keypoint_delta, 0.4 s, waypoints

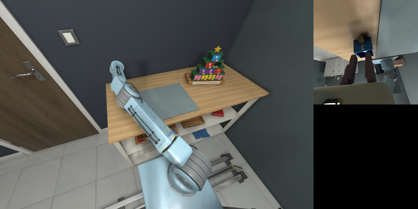R -236 554 586, 19 87 -46, 93 -1 37, 21. Base. Camera 625, 0 75 66, 100 0 0

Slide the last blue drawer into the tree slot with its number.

R504553493501501504493502500 B500500500
